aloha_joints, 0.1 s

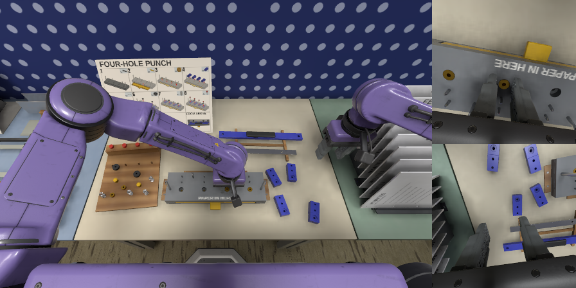R joints 127 79 50 124 -56 -100 73, 410 -324 218, 0 0 -100, -1 100 0, 46. L joints 97 3 55 100 -71 -64 111, 370 -39 48, 0 0 -100, 0 100 0, 24. Torso joints 816. Base. Head 0 57. Camera 120 0 718, 54 0 -84, 0 -100 0
[1.692, 0.049, 0.958, 1.740, -1.240, -1.113, 1.944, 0.25, 2.225, 1.378, 0.864, 2.162, -0.971, -1.745, 1.269, 0.49, 0.816, 0.000, 0.000, 0.000, -0.002, 0.999]

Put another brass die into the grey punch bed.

[1.751, 0.107, 0.972, 1.814, -1.210, -1.131, 1.945, 0.25, 2.235, 1.378, 0.868, 2.163, -0.956, -1.759, 1.275, 0.49, 0.811, 0.000, 0.000, 0.000, -0.001, 0.998]
